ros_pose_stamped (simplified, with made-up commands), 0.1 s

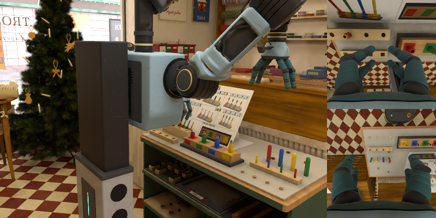R 390 -271 356, 0 0 -100, 0 100 0, 112, tips 19 -66 131, 19 66 131, -19 66 131, -19 -66 131. L 411 211 129, 0 -1 -100, 0 -100 1, 27, tips 18 22 131, 19 -21 131, -19 -22 131, -19 22 131. Base. Camera -483 -801 481, 60 77 -23, 79 -61 1
right_pose: {position: {x: 0.3900, y: -0.2706, z: 0.3561}, orientation: {x: -0.001, y: -1.000, z: -0.001, w: 0.000}}
right_gripper: {position: 0.1117}
right_thumb: {thumb_x: 0.0186, thumb_y: -0.0659, thumb_z: 0.1312}
right_index: {index_x: 0.0186, index_y: 0.0657, index_z: 0.1312}
right_middle: {middle_x: -0.0186, middle_y: 0.0657, middle_z: 0.1312}
right_ring: {ring_x: -0.0186, ring_y: -0.0657, ring_z: 0.1312}
left_pose: {position: {x: 0.4110, y: 0.2114, z: 0.1288}, orientation: {x: 1.000, y: 0.001, z: 0.001, w: 0.005}}
left_gripper: {position: 0.0271}
left_thumb: {thumb_x: 0.0183, thumb_y: 0.0218, thumb_z: 0.1311}
left_index: {index_x: 0.0186, index_y: -0.0215, index_z: 0.1308}
left_middle: {middle_x: -0.0186, middle_y: -0.0217, middle_z: 0.1308}
left_ring: {ring_x: -0.0186, ring_y: 0.0217, ring_z: 0.1307}
base: {forward: 0.0000, left: 0.0000, turn_left: 0.000}

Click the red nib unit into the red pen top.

right_pose: {position: {x: 0.3902, y: -0.2704, z: 0.3559}, orientation: {x: -0.001, y: -1.000, z: -0.001, w: 0.001}}
left_pose: {position: {x: 0.4218, y: 0.2820, z: 0.1268}, orientation: {x: 1.000, y: 0.001, z: 0.000, w: -0.001}}
left_gripper: {position: 0.0274}
left_thumb: {thumb_x: 0.0183, thumb_y: 0.0220, thumb_z: 0.1303}
left_index: {index_x: 0.0186, index_y: -0.0214, index_z: 0.1309}
left_middle: {middle_x: -0.0186, middle_y: -0.0209, middle_z: 0.1308}
left_ring: {ring_x: -0.0186, ring_y: 0.0218, ring_z: 0.1307}
